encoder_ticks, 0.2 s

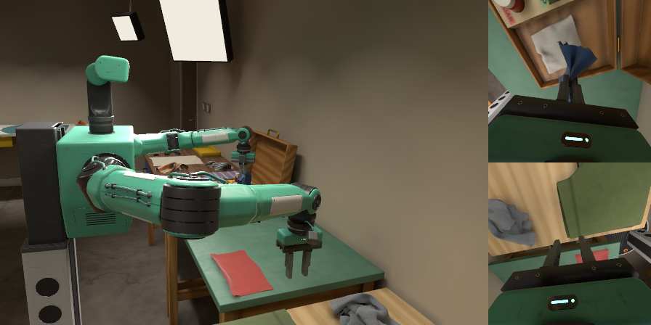R joints 114 66 -121 103 -83 79 -58, 554 -420 141, 0 0 -100, -100 -4 0, 36. L joints 79 54 -70 85 83 -101 96, 647 400 171, -1 0 -100, 92 -40 -1, 5. Torso joints 648. Base. Camera 150 -1209 648, 29 93 -24, 96 -29 3
3340,2798,671,3222,1108,2943,1387,36,2951,2663,1246,3016,2995,904,3140,5,648,0,0,2048

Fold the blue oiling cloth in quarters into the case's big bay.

3340,2798,671,3222,1108,2943,1387,36,2953,2638,1247,2952,2976,910,3176,2,648,0,0,2048
